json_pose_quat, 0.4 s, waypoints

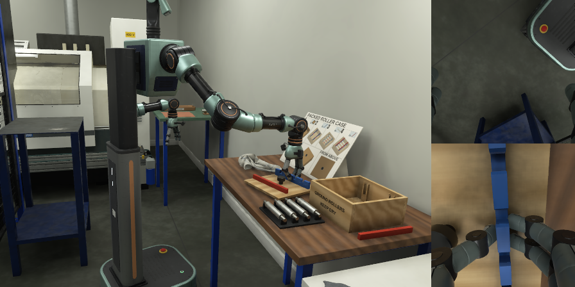R 440 -570 39, 0 0 -100, 100 -5 0, 6, tips 0 -12 145, 12 11 146, -12 11 146. L 302 301 26, 0 0 -100, -81 -59 0, 126, tips 0 75 145, 12 -74 147, -12 -74 147. Base. Camera -614 -1512 525, 55 80 -24, 83 -56 3
{"right": {"position": [0.440, -0.570, 0.039], "rotation": [0.000, 0.726, 0.688, 0.003], "gripper": 0.006, "thumb": [0.000, -0.012, 0.145], "index": [0.012, 0.011, 0.146], "middle": [-0.012, 0.011, 0.146]}, "left": {"position": [0.302, 0.301, 0.026], "rotation": [0.002, 0.891, -0.453, 0.000], "gripper": 0.126, "thumb": [0.000, 0.075, 0.145], "index": [0.012, -0.074, 0.147], "middle": [-0.012, -0.074, 0.147]}, "base": [0.000, 0.000, 0.000]}

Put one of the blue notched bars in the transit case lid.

{"right": {"position": [0.440, -0.570, 0.035], "rotation": [-0.002, 0.726, 0.687, 0.002], "gripper": 0.017, "thumb": [0.000, -0.018, 0.145], "index": [0.012, 0.018, 0.146], "middle": [-0.012, 0.018, 0.146]}, "left": {"position": [0.303, 0.300, 0.026], "rotation": [0.003, 0.895, -0.447, 0.000]}}
